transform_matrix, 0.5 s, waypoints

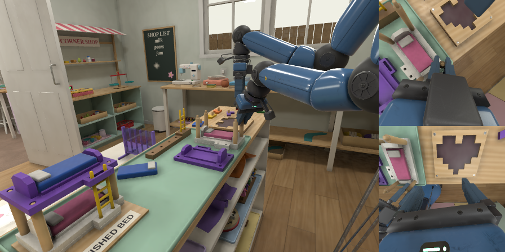R 539 -271 171, 1 1 -100, 24 -97 0, 94. L 484 -150 90, 45 -40 -80, -67 -74 -1, 15. Camera 220 589 329, 53 -78 -32, -83 -55 -5
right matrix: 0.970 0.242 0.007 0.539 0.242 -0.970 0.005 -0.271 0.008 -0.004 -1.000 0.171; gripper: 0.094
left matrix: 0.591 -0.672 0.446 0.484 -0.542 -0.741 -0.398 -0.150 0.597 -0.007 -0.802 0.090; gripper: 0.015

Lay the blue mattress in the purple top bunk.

right matrix: 0.970 0.242 0.008 0.539 0.242 -0.970 0.005 -0.271 0.009 -0.003 -1.000 0.171
left matrix: 0.591 -0.672 0.446 0.484 -0.542 -0.741 -0.397 -0.150 0.597 -0.007 -0.802 0.090; gripper: 0.029
